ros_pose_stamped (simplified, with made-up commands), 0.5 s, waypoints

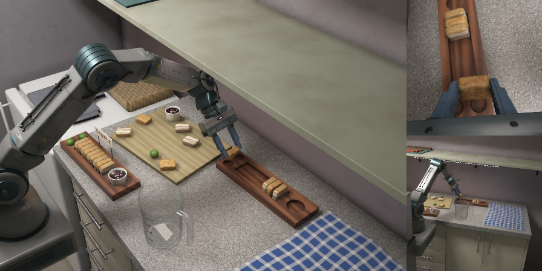R 671 -184 97, 11 -57 -81, -99 2 -15, 44. Base. Camera -56 -1026 979, 48 65 -60, 81 -59 0
pose: {position: {x: 0.6711, y: -0.1836, z: 0.0968}, orientation: {x: 0.649, y: -0.697, z: 0.260, w: 0.160}}
gripper: {position: 0.0435}
base: {forward: 0.0000, left: 0.0000, turn_left: 0.000}

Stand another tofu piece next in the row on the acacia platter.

pose: {position: {x: 0.7065, y: -0.2778, z: 0.0707}, orientation: {x: 0.629, y: -0.613, z: 0.353, w: 0.323}}
gripper: {position: 0.0428}
